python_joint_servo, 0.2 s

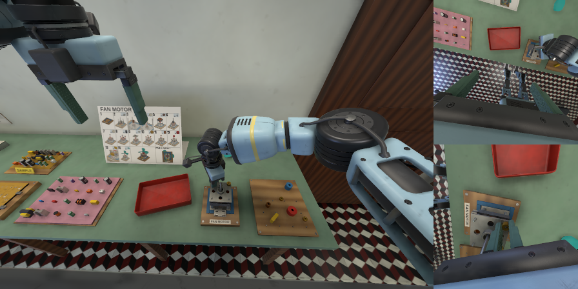R joints 109 3 -113 79 -82 69 140, 474 30 108, 0 0 -100, 91 42 0, 15. L joints 130 44 -73 108 118 -115 72, 377 212 463, 0 0 -100, 0 -100 0, 110. Torso joints 479. Base. Head 2 42. Camera 146 3 607, 74 2 -67, 3 -100 0
right.servo_j([1.907, 0.044, -1.965, 1.378, -1.439, 1.199, 2.437])
right.gripper.move(0.015)
left.servo_j([2.267, 0.774, -1.282, 1.878, 2.066, -2.000, 1.260])
left.gripper.move(0.110)
torso.move(0.479)
base.move(0.000, 0.000, 0.000)
head.move(0.034, 0.734)

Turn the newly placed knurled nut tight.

right.servo_j([1.908, 0.045, -1.966, 1.379, -1.437, 1.198, 2.500])
right.gripper.move(0.009)
